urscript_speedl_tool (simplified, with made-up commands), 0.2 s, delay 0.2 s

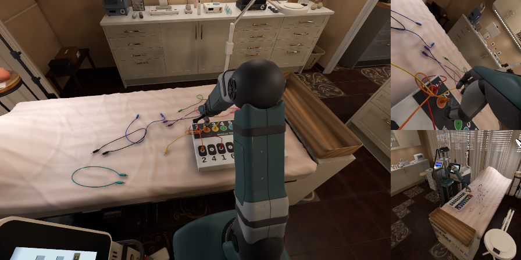R 49 653 628, 10 99 4, -29 -1 96, 17, tips 17 25 107, 17 69 108, 6 44 75. Base. Head -12 49. Camera 798, 0 75 66, 100 0 0

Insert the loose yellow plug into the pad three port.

speedl(in_tool([0.203, 0.004, -0.033, -0.10, -0.20, -0.65]), a=5)
rq_move(211)
set_thumb([0.000, 0.000, 0.000])
set_index([0.000, 0.000, 0.000])
set_middle([0.000, 0.000, 0.000])
set_base([0.000, 0.000, 0.00])
set_head([0.00, 0.00])
